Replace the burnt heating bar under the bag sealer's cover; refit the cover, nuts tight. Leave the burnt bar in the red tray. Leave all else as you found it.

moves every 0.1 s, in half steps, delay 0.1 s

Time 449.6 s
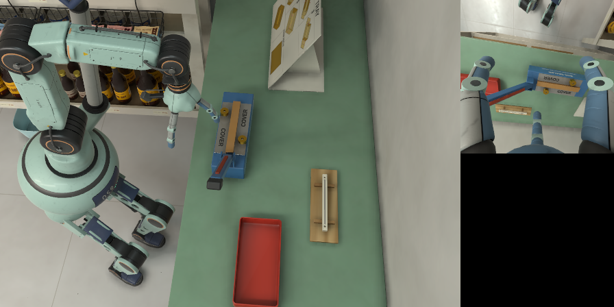C557 R461770450500600501544499590142t500418647i571541647m429541647e374702454

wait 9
Rt500501500i499500500m501500500
Rt500512500i490494500m510494500
hold
Rt500511499i491495499m509495499
Rt500507499i491495499m509495499
Rt500506500i490495500m510495500
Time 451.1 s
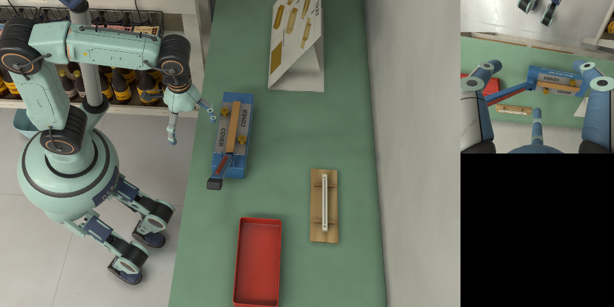C557 R461770450500600501544499590123t500430647i560535647m440535647e374702454

Rt500505500i490494500m510494500
Rt500505500i489494500m511494500
Rt500507500i490494500m510494500 B502498505
Rt500508500i490494500m510494500 B506492517
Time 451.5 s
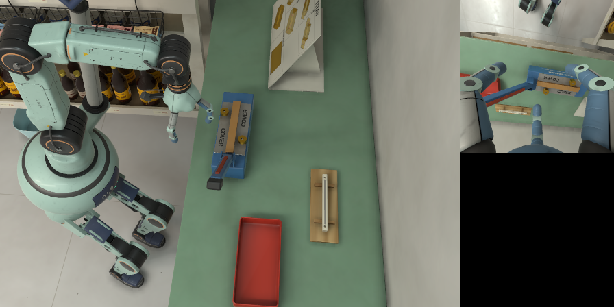C557 R461770450500600501544499590101t500438647i549528647m451528647e374702454

Rt500509500i490494496m510494496 B512484534
Rt500509500i490494492m510494492 B518477549
Rt500509500i489494488m511494488 B522473560
Rt500510498i489494490m511494490 B525471566
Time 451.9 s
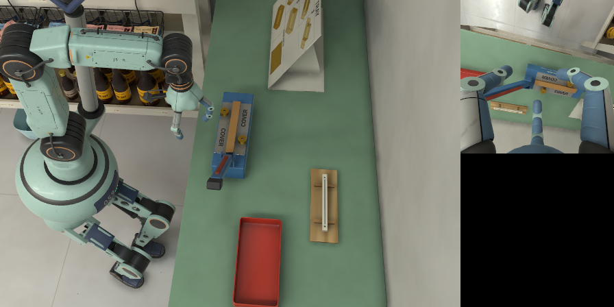C557 R462770451500600501536499593074t500448647i536521643m464521643e376702447

Rt500512493i490494494m510494494 B525470567
Rt500512489i495497497m505497497 B524471565
Rt500512489i497498499m503498499 B520475556
Rt500510492i497498499m503498499 B515481542
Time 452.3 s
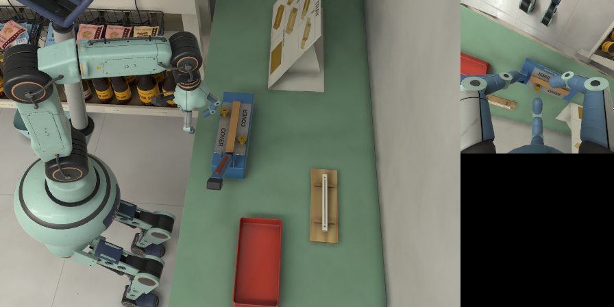C557 R467770452500600501517499599046t500462640i524514633m476514633e383702431

Rt500508497 B510488527
Rt500506499 B504495512
Rt500501501i491495495m509495495
Rt500495501i499500500m501500500
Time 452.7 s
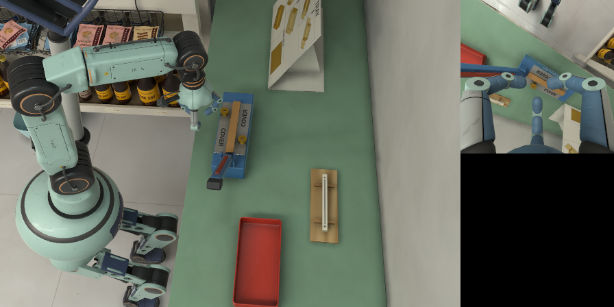C557 R469770453500600501507499600035t500474633i522512632m478512632e387702424

Rt500505498i497498499m503498499
Rt500503499i504502502m496502502
hold
hold
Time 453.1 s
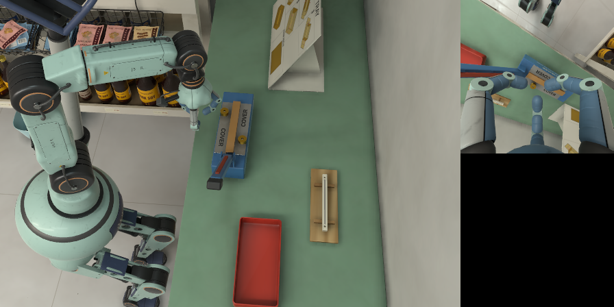C557 R468770453500600501508499600028t500476632i518511631m482511631e387702425

R505508509500506500500
R509518519500518500500
R514526530500548500500
R515530534500578500500
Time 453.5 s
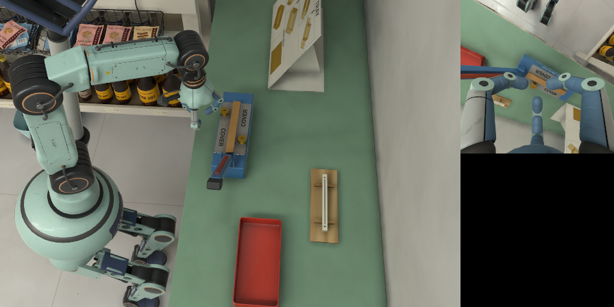C557 R469772455500600501514499599032t500476633i521512632m479512632e389702425

R515532534500598500500
R514530530500608500500
R514528530500612498500
R514528530500614498500
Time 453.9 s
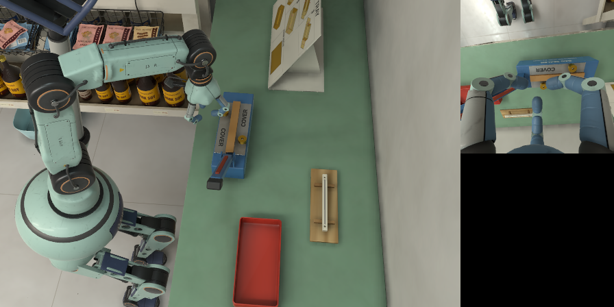C557 R473779462500600500574500568032t500476633i521512632m479512632e395703427

R514528530500614498500
R514528530500616500500
R514526530502616498500
R514526530502612498500
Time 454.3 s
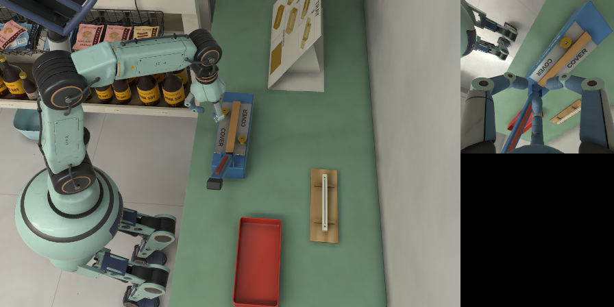C557 R476785469500600500599500488032t500476633i521512632m479512632e401705430

R512528530500614498500
R514528530500614500500
R514528532500614500500
R514528530500614498500
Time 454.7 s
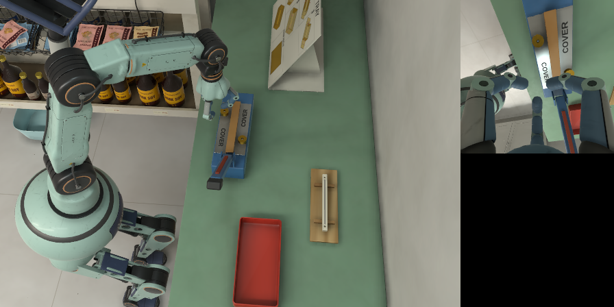C557 R479791476500600500556500417032t500476633i521512632m479512632e407706434

R514528530500616498500
R514528530500612498500
R515530534500604498500
R515532534500592498500
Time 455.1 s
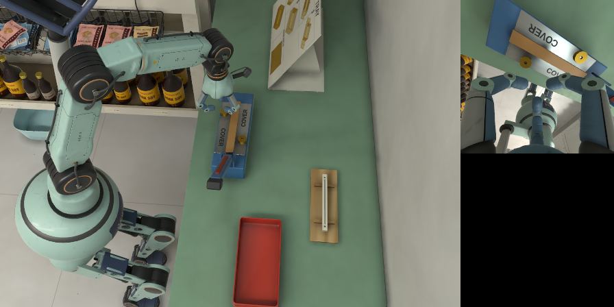C557 R482797482500600500476500403032t500476633i521512632m479512632e413709438

R514528530500562498500
R511522524500532498500
R504512513500512500500
hold
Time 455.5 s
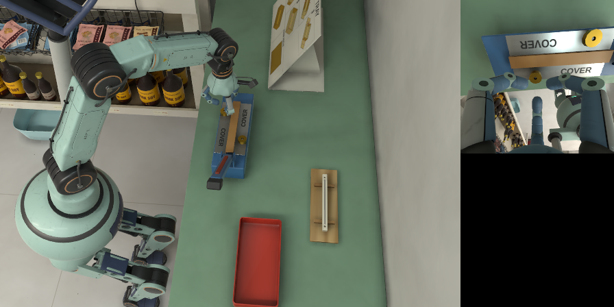C557 R485803489500600500433500425032t500476633i521512632m479512632e418712443

hold
hold
R500504500500492500500
R498512502500482500500
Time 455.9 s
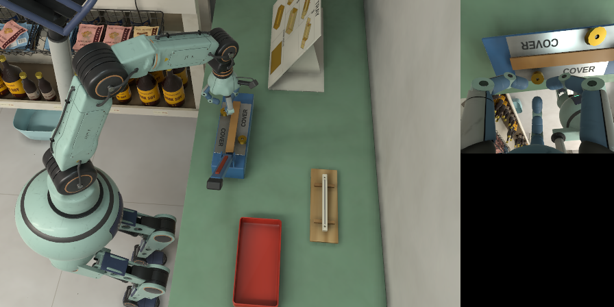C557 R485803489500600500433500426032t500476633i521512632m479512632e418712443

R496522501500462500500
R496530501500446500500
R496530499500456500500
R498526500500478500500
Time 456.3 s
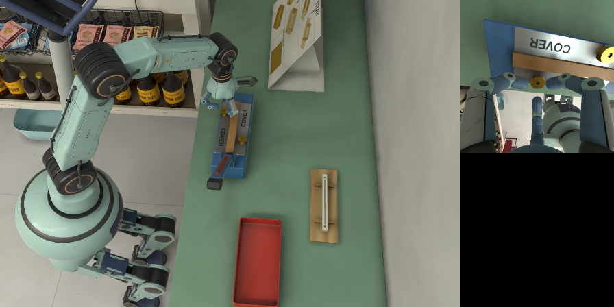C557 R484809490500600500458500409032t500476633i521512632m479512632e419713444

R500522500500492500500
R502516500
hold
hold
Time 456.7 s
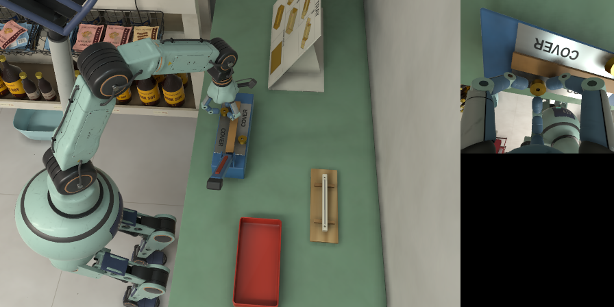C557 R484813490500600500463500407032t500476633i521512632m479512632e420713444

hold
R498500500t500506500i496498501m504498501
R498500500500498500500
Ri496498500m504498500
R500500500500496500500t500504500i495497500m505497500
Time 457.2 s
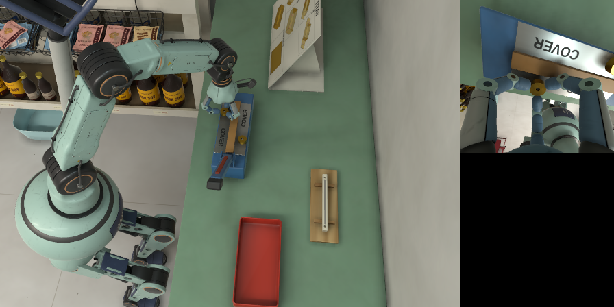C557 R484813490500600500464500407025t500481633i518511633m482511633e420713444

R500500500500488500500i500500499m505497500
R500500500500472500500t500499499i499499499m501499499
R500500500500438502500t500501497i495497496m505498496
R500500500500408502500t500504496i491495495m508496494
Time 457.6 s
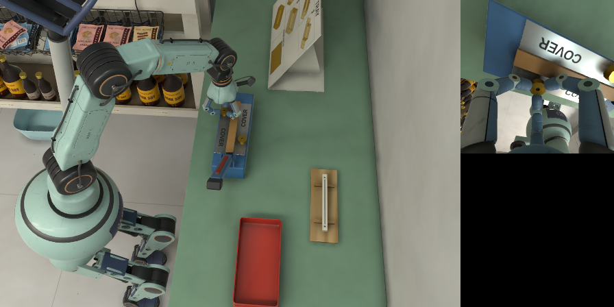C557 R484812490500600500481500402022t500481633i517510633m483509633e420713444

R500500500500394502500t500504498i493496497m506497496
R500500500500390502500i494496497m507498496
R500500500500388502500i494495496m508498495
R500502500502388500500t500504498m509498494
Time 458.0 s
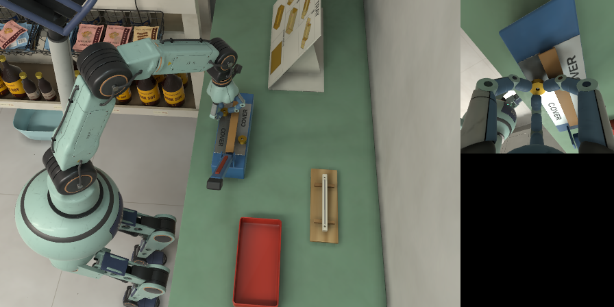C557 R484812489500600499556500417021t500482631i516510632m483508633e420713444

R502502500502386500500t500505498i493494495m510497494
R502500502500388502500t500505497i492494494m511497493
R502500502498390502500
R502502502500388500500t500506497i491493494m512496492
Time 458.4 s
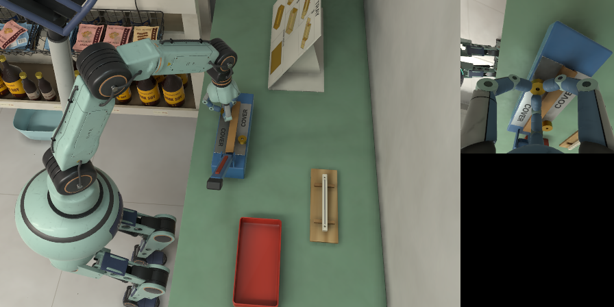C557 R484812489500600500599500486020t500482631i516510632m483508632e420713444

R500500502500388500500
R500500502500388502500
R500500502500388502500
R500500502500388500500
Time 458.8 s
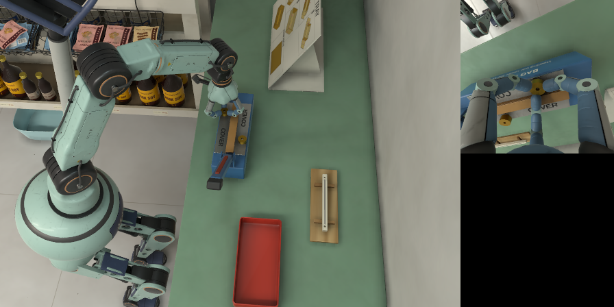C557 R484812489500600500577500564020t500482632i516509632m483508632e420713444

R499502504500388500500
R499502504500390500500
R500500502500388502500i492493494m513498492
R500500502500386502500
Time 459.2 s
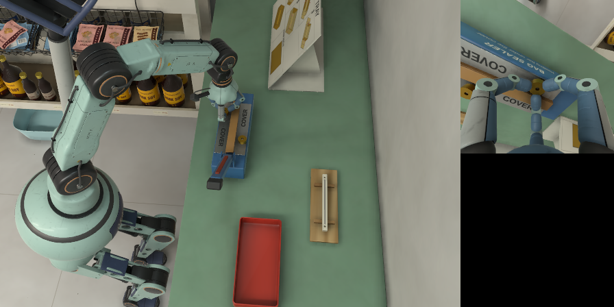C557 R484812489500600500503500600020t500482632i516509632m483507632e420713444

R500502502500390500500
R498502502500388500500
R498500502500388500500
R498500502500388500500
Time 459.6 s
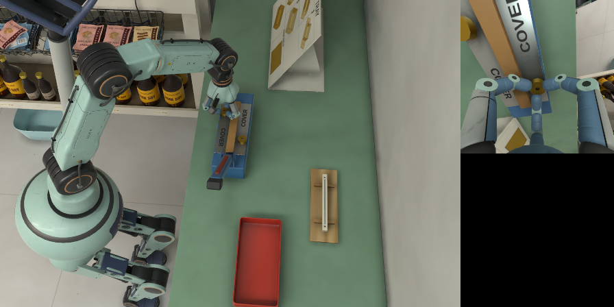C557 R484812489500600500428500569020t500482632i516509632m484508632e420713444

R498502502500388500500
R498502502500388502500
R498500500500388502500
R498500500500394500500
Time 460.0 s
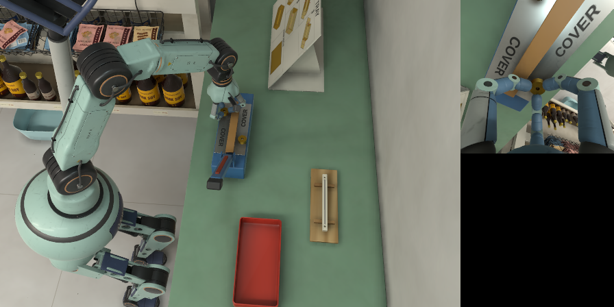C557 R484812490500600500400500494020t500482632i517509632m484508632e420713444

R498500500500434500500
hold
R500502500500496500500
Rt500505498i492494495m510498494
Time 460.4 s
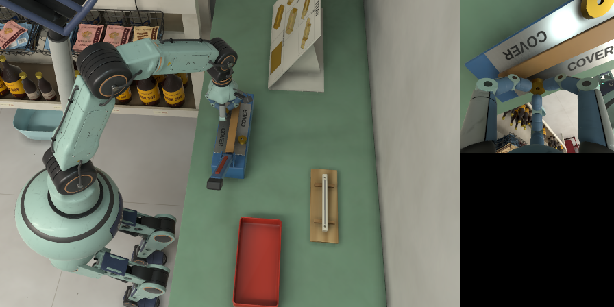C557 R484812490500600500411500455020t500482632i517509632m484508632e420713444

Rt500504498i493495496m509498494
R500502500500502502500t500503499i494496497m507499496
R500502500500510500500t500501500i498498499m503499499
R500502500500526500500t500499500i501501500m499501500
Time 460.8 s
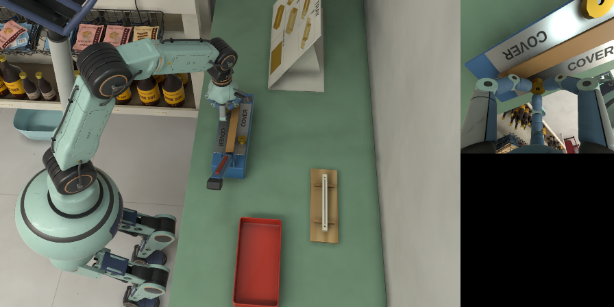C557 R484812490500600500410500456021t500482632i517509632m485508632e420713444

R500502500500560500500t500497500i503502500m497502500
R500502500500594500500t500496500m496502500
R500502500500610498500
R500500500500610498500m497501500
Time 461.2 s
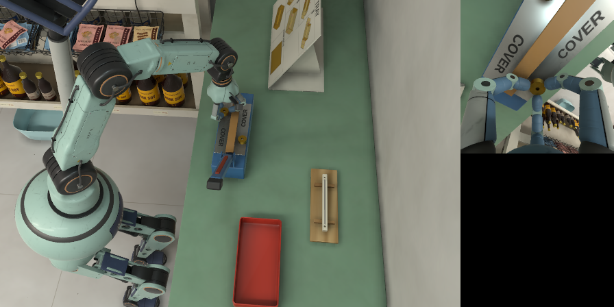C557 R484812490500600500400500507027t500478632i520510632m482510632e420713444

R500500500500610500500m498501500
R500500500500610500500i500501500
R500500500500612498500
R500500500500614498500t500499500
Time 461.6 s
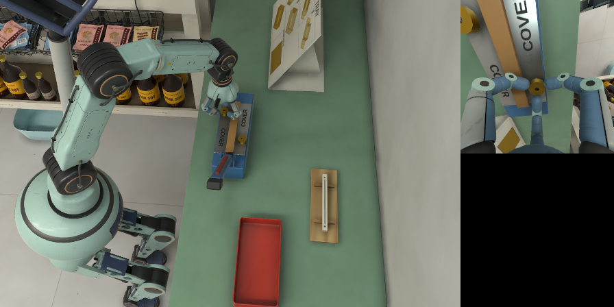C557 R484812490500600500438500578030t500477632i520511632m480511632e420713444

R500500500500610500500
R500500500500610500500t500499501
R500500500500612498500m500501500
R500500500500612498500
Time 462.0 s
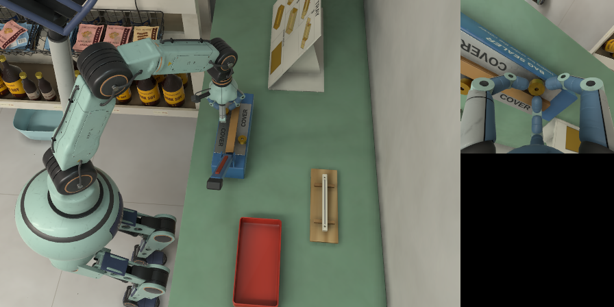C557 R484812490500600500517500599030t500476632i520511632m480511632e420713444

R500500500500612500500
R500500500500610500500
R500500500500612498500
R500500500500610498500
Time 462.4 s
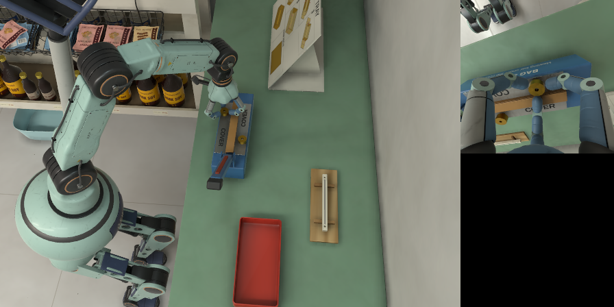C557 R484812490500600500584500554031t500476633i520511632m480512632e420713444

R500500500500612498500
R500502500500610498500
R500500500500612498500
R500500500502612500500
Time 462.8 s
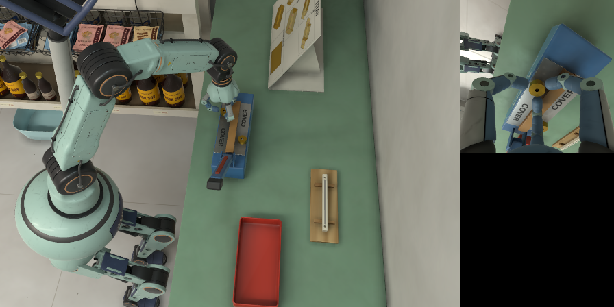C557 R484813490500600500597500474031t500476633i520511632m480512632e420713444

R500500500502612500500
R500500500500610498500
R500500500498612498500
R500500500500612500500
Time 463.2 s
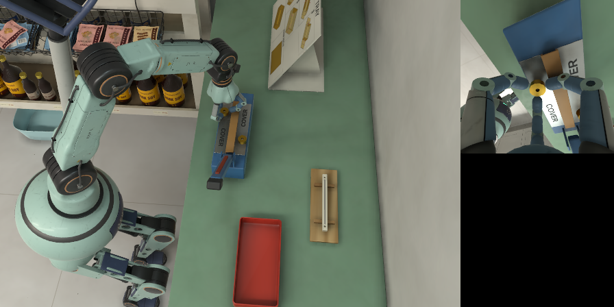C557 R484813490500600500545500411031t500476633i520511632m480512632e420713444

R500500500500610500500
R500500500500612498500
R500500500500612498500
R500500500500604498500
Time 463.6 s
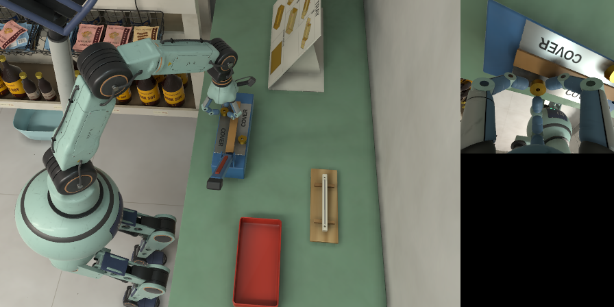C557 R484813490500600500464500407031t500476633i520511632m480512632e420713444

R500502500500566500500
R500500500500524500500
R500500500
hold
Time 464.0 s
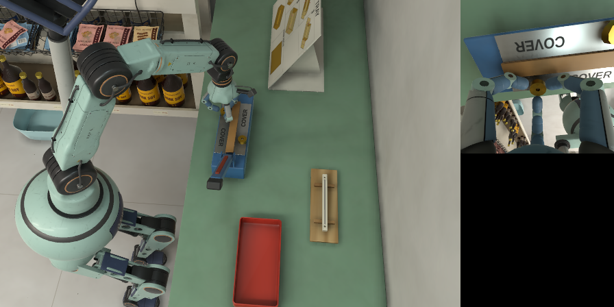C557 R484813490500600500430500428031t500476633i520511632m480512632e420713444

Rt500505500i496498500m504498500
hold
R500500500500496500500t500505500i496498500m504497500
R500500500500490500500t500504500i501500500m504497500
R500500500500476500500t500501500m502499500
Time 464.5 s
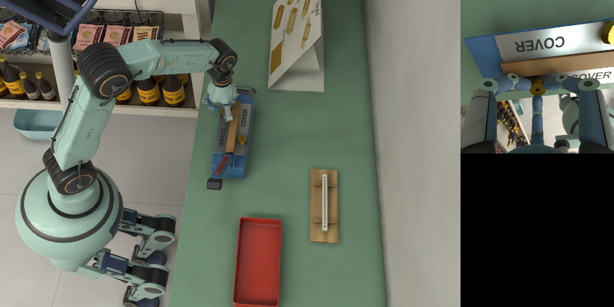C557 R484813490500600500431500427024t500481633i518510633m483510632e420713444

R500500500500442500500t500501498i496497497m503499498
R500500500500408502500t500503497i492495496m506497496
R500500500500392502500t500503497m505498496
R500502500500388500500m506498496
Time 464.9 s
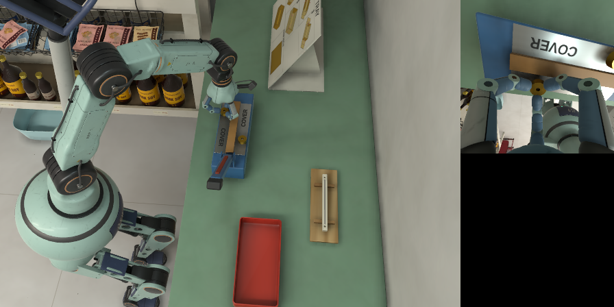C557 R484812490500600500466500406021t500482632i517510632m484509632e420713444

R500502500500390500500t500503498i494496497m507498496
R500500500500388502500t500504498i493495496m508497495
R500500500500388502500m509497495
R500500500500388502500
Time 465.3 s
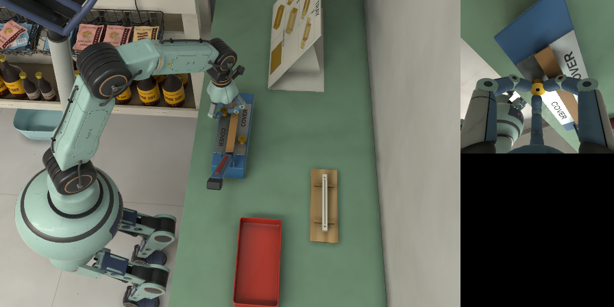C557 R484812489500600500547500412021t500482631i516510632m483508632e420713444

R502500500500388500500
R502500500500388500500
R500500502500388502500
R502500502500386502500m510498494
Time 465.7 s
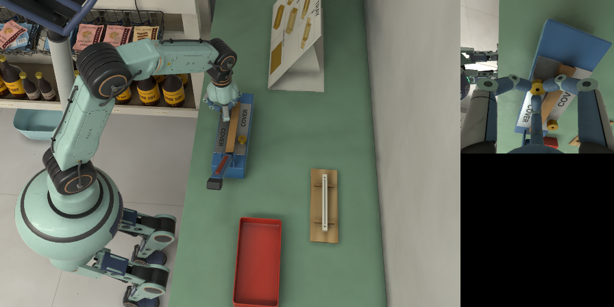C557 R484812489500600500597500475021t500482632i516510632m483508632e420713444

R502500502500390502500
R500500502500388500500
R500502502500386500500
R500500502500388502500
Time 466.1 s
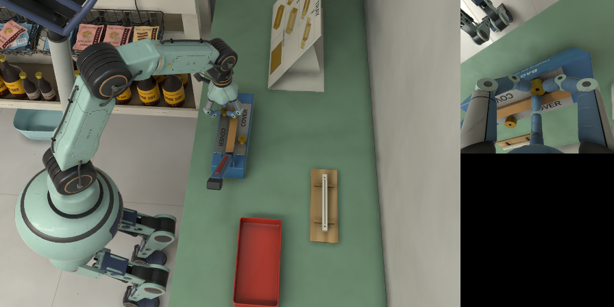C557 R484812489500600500583500556021t500482632i516509632m483508632e420713444

R500500502500390502500
R500500502500390500500
R500500502500388500500
R500500502500388500500
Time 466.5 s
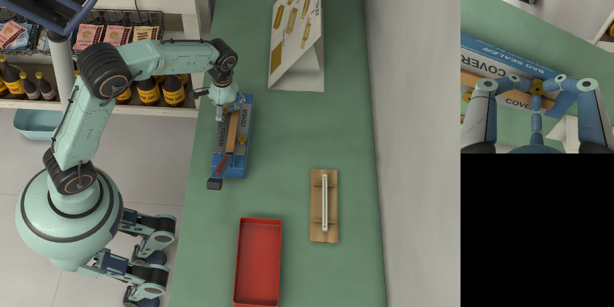C557 R484812489500600500514500599021t500482632i516509632m483508632e420713444

R500500502500388500500i494495496m511499494
R498500502498388500500
R498500502498388502500
R498500502500388502500
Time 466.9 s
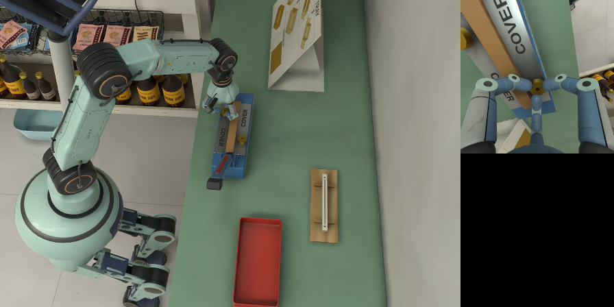C557 R484812489500600500436500577021t500482632i516509632m484508632e420713444

R498500500500388502500
R498500500500388500500
R498500500500390500500
R498500500500396502500
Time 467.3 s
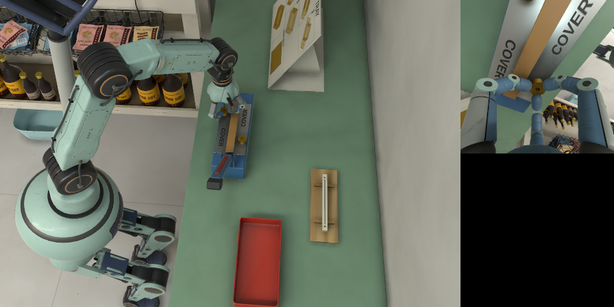C557 R484812490500600500400500504021t500482632i517509632m484508632e420713444

R500500500500434502500
hold
Rt500504498i493496497m509500495
Rt500502499i495496498m507500496
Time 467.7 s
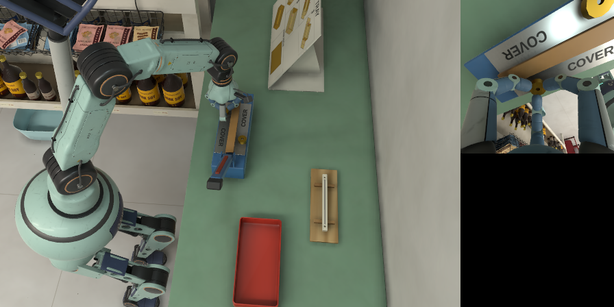C557 R484812490500600499411500455021t500482632i517509632m484508632e420713444

Ri496497498m505500497
R500502500502508500500t500501500i499499499m502500499
R500502500500524500500t500499500i501501500m499500500
R500502500500558500500t500497500i502502500m496501500
R500502500500592498500t500496500i503502500
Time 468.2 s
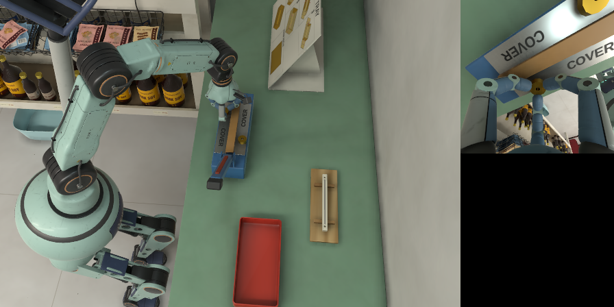C557 R484812490500600500407500463021t500481632i518509632m485509632e420713444

R500502498500608498500
R500500500500612500500
R500500500500614500500i500501500m498501501
R500500500500612498500
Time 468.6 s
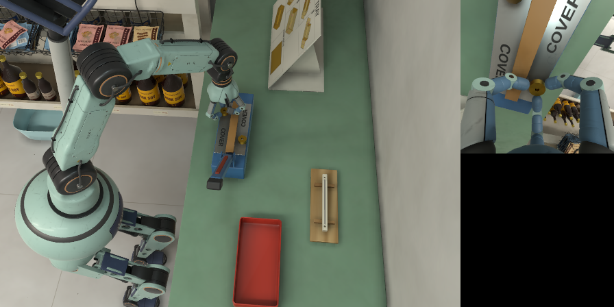C557 R484812489500600500407500536028t500477632i520511632m481510632e420713444

R500500500500610498500
R500500500500612500500
R500500500500612500500
R500500500500612500500
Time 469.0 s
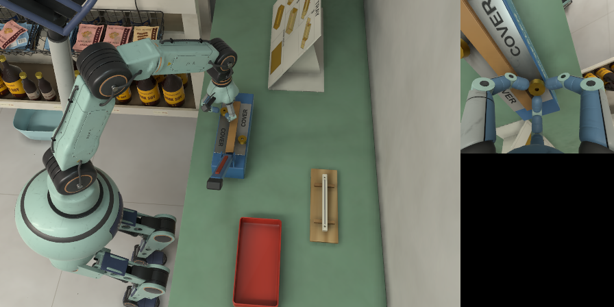C557 R484812489500600500464500593030t500477632i520511632m480511632e420713444

R500500500500610498500m500501500
R500500500500612498500
R500500500500610500500
R500500500500612500500
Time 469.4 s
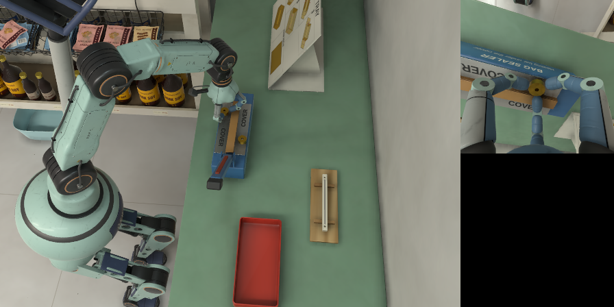C557 R484812489500600500545500589030t500477632i520511632m480512633e420713444

R500502500500612498500
R500500500500612498500
R500500500500612500500
R500500500500612500500
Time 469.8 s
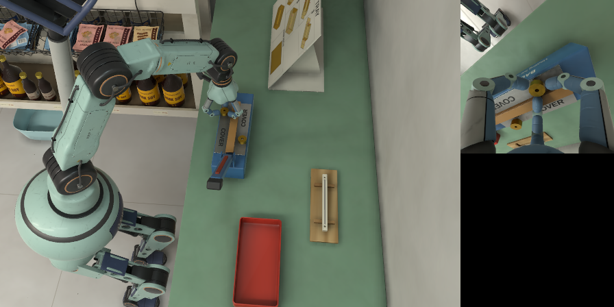C557 R484813489500600500597500526030t500477632i520511632m480512633e420713444

R500500500500610498500
R500500500500612498500
R500500500500612498500
R500500500500610498500
